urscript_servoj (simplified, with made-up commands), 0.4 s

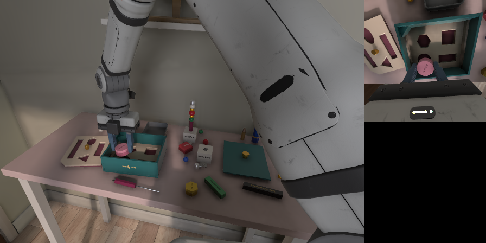R joints -43 44 98 0 38 47, 469 386 71, 0 0 -100, -6 -100 0, 43. Torso joints 510. Base. Camera -28 170 468, 86 5 -50, 8 -100 4
servoj([-0.7563, 0.7650, 1.7117, -0.0021, 0.6650, 0.8175])
rq_move(155)
set_torso([0.510])
set_base([0.000, 0.000, 0.0000])

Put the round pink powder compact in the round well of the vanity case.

servoj([-0.7566, 0.8294, 1.7072, -0.0021, 0.6037, 0.8179])
rq_move(161)
set_base([0.000, 0.000, 0.0001])
